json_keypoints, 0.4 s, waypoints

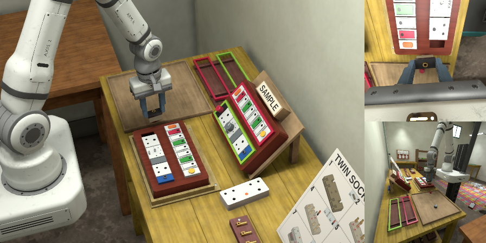R 414 177 109, 1 1 -100, -99 -11 -1, 42. Base. Camera 177 -1162 1225, 18 74 -65, 96 -28 -6
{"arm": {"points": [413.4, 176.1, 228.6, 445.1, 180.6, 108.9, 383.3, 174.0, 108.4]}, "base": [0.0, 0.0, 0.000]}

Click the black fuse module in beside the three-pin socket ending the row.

{"arm": {"points": [384.6, 148.6, 213.1, 410.8, 149.4, 93.1, 358.5, 149.2, 93.1]}}
